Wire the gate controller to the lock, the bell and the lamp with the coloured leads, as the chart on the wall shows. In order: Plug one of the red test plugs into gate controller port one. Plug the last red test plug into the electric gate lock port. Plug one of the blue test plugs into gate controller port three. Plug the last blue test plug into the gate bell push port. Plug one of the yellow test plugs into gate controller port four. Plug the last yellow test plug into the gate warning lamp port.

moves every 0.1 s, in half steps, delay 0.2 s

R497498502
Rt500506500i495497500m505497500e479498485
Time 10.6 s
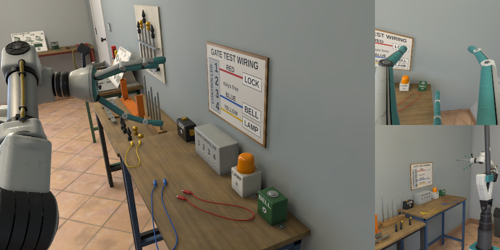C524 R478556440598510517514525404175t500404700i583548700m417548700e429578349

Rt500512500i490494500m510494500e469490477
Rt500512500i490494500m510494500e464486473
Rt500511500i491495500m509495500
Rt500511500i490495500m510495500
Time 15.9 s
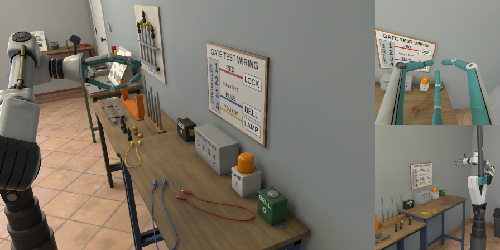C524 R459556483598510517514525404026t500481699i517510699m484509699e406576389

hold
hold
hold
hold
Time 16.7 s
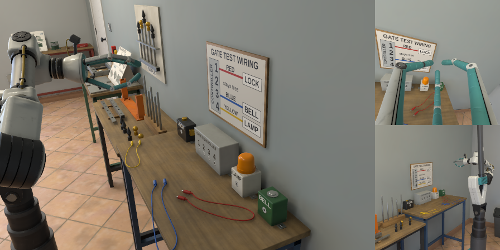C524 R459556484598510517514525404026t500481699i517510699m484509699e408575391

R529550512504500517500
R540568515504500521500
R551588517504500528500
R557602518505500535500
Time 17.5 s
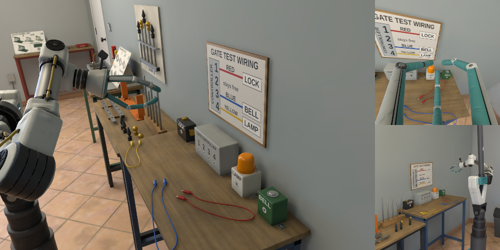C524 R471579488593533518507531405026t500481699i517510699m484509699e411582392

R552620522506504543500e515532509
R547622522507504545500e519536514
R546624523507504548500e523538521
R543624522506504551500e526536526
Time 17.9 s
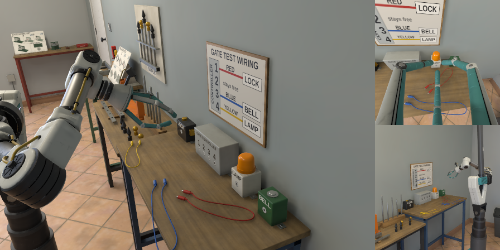C524 R481600491582554518498536407026t500481699i517510699m484509699e414587394

R539624525506506553500
R537626524505508556500
R533626526506510561500
R531626526504510566500
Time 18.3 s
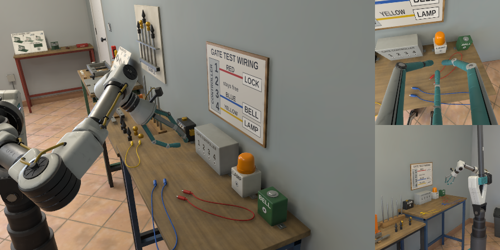C524 R487624495564575519484536408026t500481699i517510699m484509699e420593399

R526620526503512572500
R522614526501514575500
R516602525498514575500
R511590524497514573500
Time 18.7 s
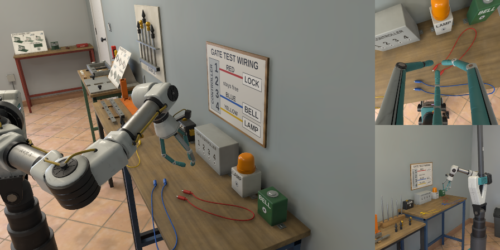C524 R491647499532593518466529411026t500481699i517510699m484509699e428601410

R505576518496512564500
R501564516496512553500
R498544508497508533500
R498526504
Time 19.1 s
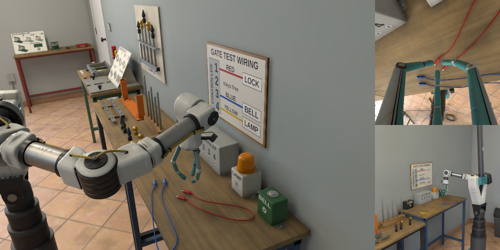C524 R491664503490598516450509414026t500481699i517510699m484509699e437607428

R498510501
hold
hold
hold
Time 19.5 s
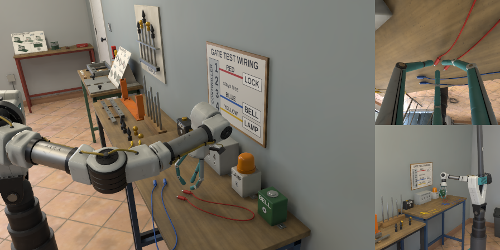C524 R490670503476596515447500415026t500481699i517510699m484509699e439609435

hold
R498500501
R502504499500498500500
R503508498500496500500
R503510498
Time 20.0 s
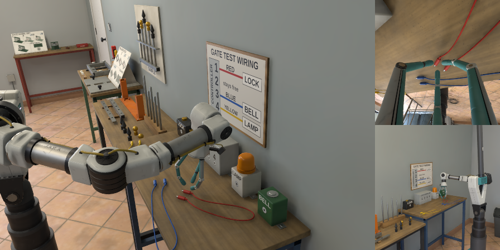C524 R491670504477596515447501415026t500481699i517510699m484509699e439609435

R502510499499496498500
R500510500499496498500
R498510501
R497512499500496500500
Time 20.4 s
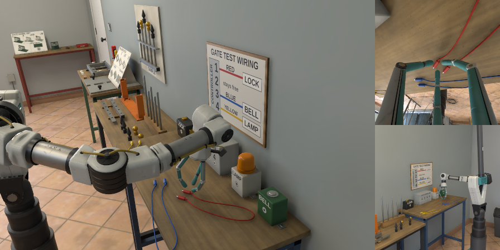C524 R491672503476596515449500414026t500481699i517510699m484509699e439610436

R496512500
R496510500
R494510502
R492508503
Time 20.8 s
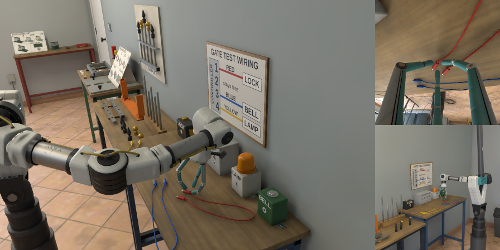C524 R491675503476596514450500413026t500481699i517510699m484509699e439611436

R492508503
R492506503
R492506503
R490506504
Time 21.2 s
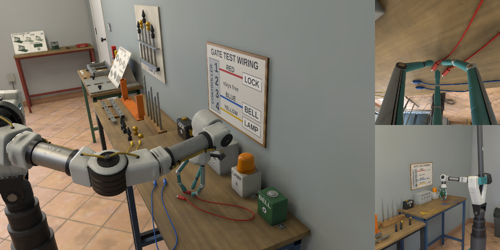C524 R491677503476596514450501413026t500481699i517510699m484509699e439612436

R490506504
R490504504
R492504503
R492504503
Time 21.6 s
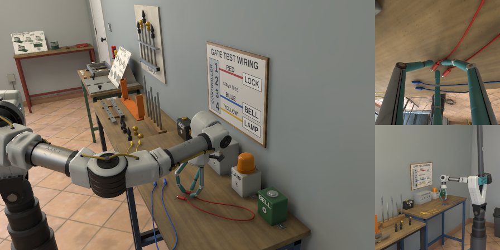C524 R490678503476596514450500413026t500481699i517510699m484509699e439613435

R492506503
R492508503
R498498501
hold
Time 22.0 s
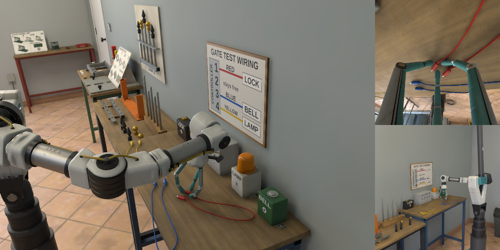C524 R489679504476596514450501413025t500481699i516509698m484509699e438613435

Ri502501502
hold
Ri503501502
hold
Ri504501501
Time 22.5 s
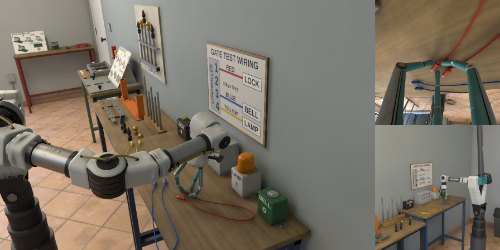C524 R489679503476596514450500413025t500481699i515509699m484509699e438613435

R498496501
R498496501498502501500
R498502501i505502501
R498512501
R498514501
hold
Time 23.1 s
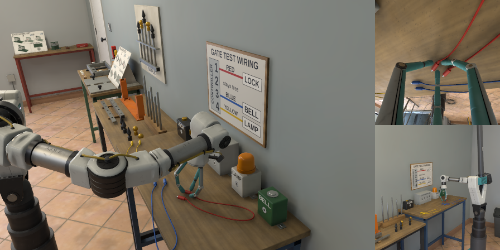C524 R489679504476596514450500414026t500481699i517510699m484509699e439613435

Rt500504500i500499502m504498500
Ri500499502
Rt500504500i500498502m504498500
Rt500504500i500498502m504498500
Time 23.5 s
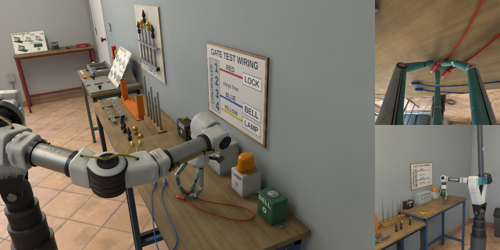C524 R490679503476596513449500414020t500483699i513509698m486508699e439613436

R493506504t500504500i500499502m504497500
Rt500499500i500499502m499500500
Ri500498502
Ri499498502
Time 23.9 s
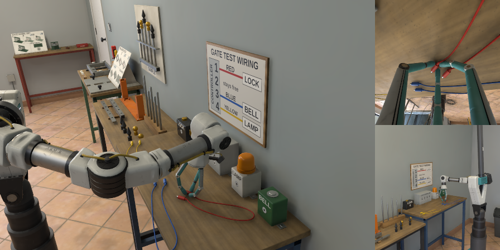C524 R489679503476596514450500414014t500486700i510507698m489508700e439613436

Rm500499500
Rt500504499i500499500m505497498
Rt500511497i492494497m514492495
Rt500517494i485489493m520488492
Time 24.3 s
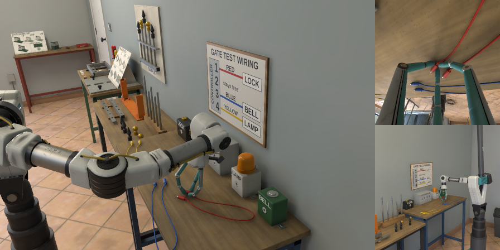C524 R489680503476596514450500414013t500484699i507505698m487507700e439613435

R496502500t500518493i483488491m517488492
R496494500m512488494
R496486500t500516495i484488492
R497474502t500516494i485487492
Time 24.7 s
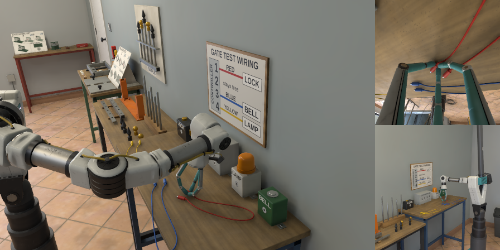C524 R489680504476596514450500414006t500487698i505505697m495506697e439613435

R497466502t500511497i492490496m505491497
R497464502t500512496
R497472499i493490496m505491497
R498478501m505491497
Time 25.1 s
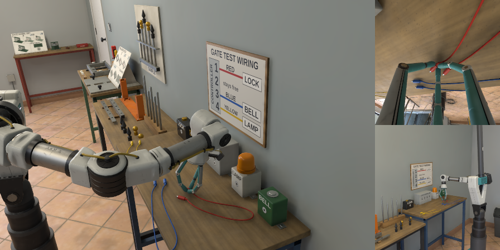C524 R489676504476596514450500414006t500486699i505504697m494505698e439612435

R498486501
Ri490492495m511492495
hold
hold
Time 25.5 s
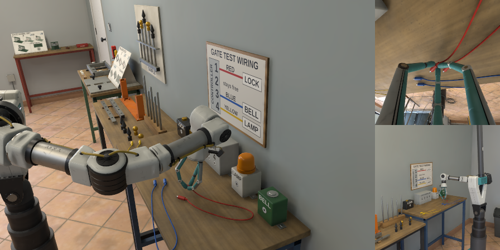C524 R489673503476596514450500414006t500486699i505504697m494505698e439611435

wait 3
R497496499
hold
hold
R498492501t500515495i487490494m514490494
R497486502501500497500t500523491i477485488m523484488
R494476506500508488500t500524490i476484486m524483486
R488468510500516478500t500525490i475484486
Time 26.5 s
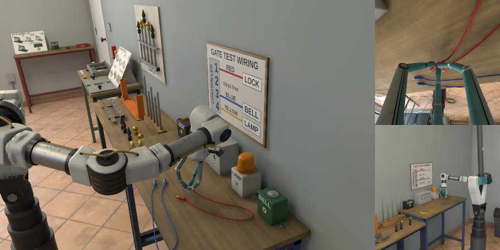C524 R489673503476596514450500414006t500486699i505505697m495506698e439610435

R483462518501530464500m524483486
R477460527504540455500t500525490i474482485m526481485
R472464537508546450500t500524491i476483486m524482486
R469470544513550449500t500525490i474482485m526481485
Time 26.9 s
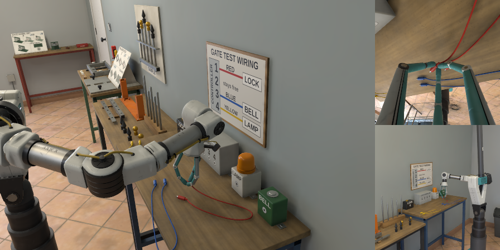C524 R489668505487598515443505418005t500488698i504505697m496506697e437609429

R467476552519552452500t500524491i476483487m524482487
R467480557526554455500i476483486
R468486561532556461500
R468490565538556466500
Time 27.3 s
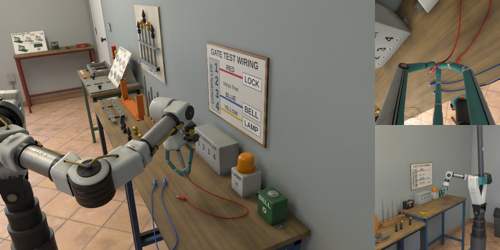C524 R487663512522596519427529438004t500487698i504505697m496506697e432608419

R470494572542556476500
R472498575547556484500
R475500580550556497500
R478502581550554508500t500525490i474482485m526480485
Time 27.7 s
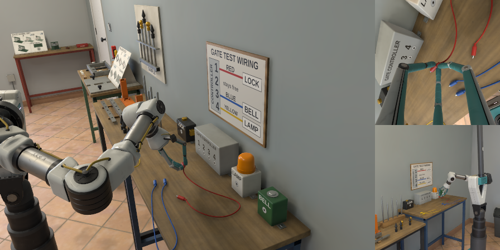C524 R484661523549583526421555472004t500488698i504505697m496506697e431612418

R481502581549552521500t500524491i476483486m524481486
R485504581547550529500t500527489i472481483m528479483
R489506579543550537500t500525490i474482485m526480485
R495508577539548542500
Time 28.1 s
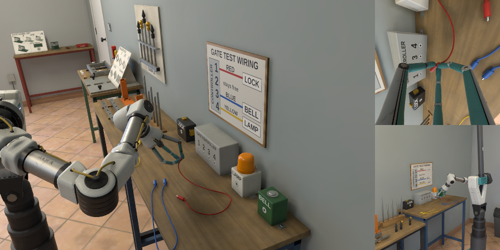C524 R481661536556576532418555514004t500488698i504505697m496506697e433620426

R498510575535546547500t500524491i476483486m524481486
R501514573532546551500t500525490i474482485m526480485
R506514572529546553500t500528488i470480482m529478481e509524577
R512516571525548553500t500525490i474482485m526480485
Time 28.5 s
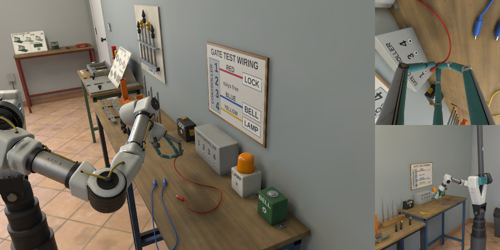C524 R479663550547581535417527548004t500488698i504505697m496506697e435627439

R518518569519548552500
R525522565517548549500t500523491i476484487m524481486
R529522553513542542500
R530522540511534531500
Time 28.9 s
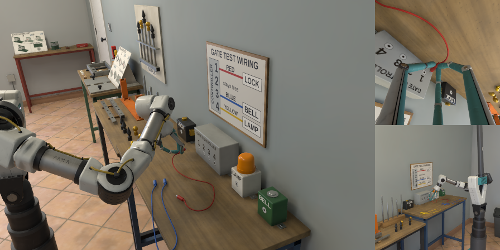C524 R480666562531588537431494572004t500487698i503505697m495506697e437631453

R525516524506520517500
R517510515
R509504506
hold
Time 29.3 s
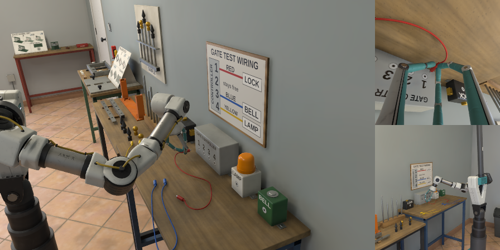C524 R485671569519591538451476584004t500487698i503505697m495506697e437632464

hold
hold
hold
hold
R498498501498500501500
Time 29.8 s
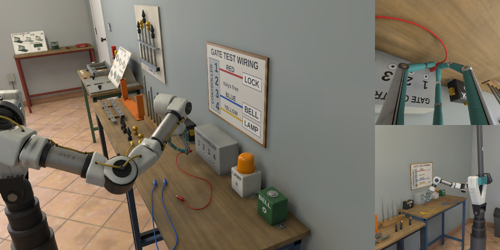C524 R486671570520591538452475584004t500487698i503505697m495506697e437632465

hold
R497496502
hold
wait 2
R506498506500498500500
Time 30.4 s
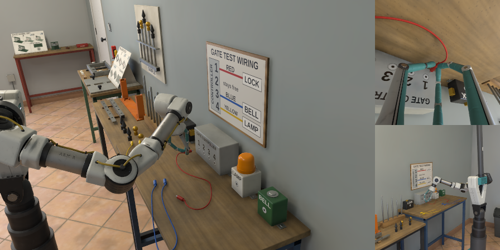C524 R486671570519591537452476584004t500487698i503505697m495506697e437632465

R515498509502496499500
R525498513
R529498515501496497500
R527496513
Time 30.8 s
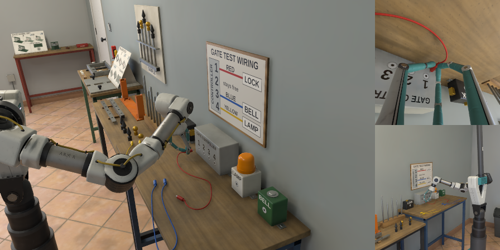C524 R488671571519591538451475583004t500487698i503505697m495506697e437632466

R522496512
R518498510
R514498507
R514496507
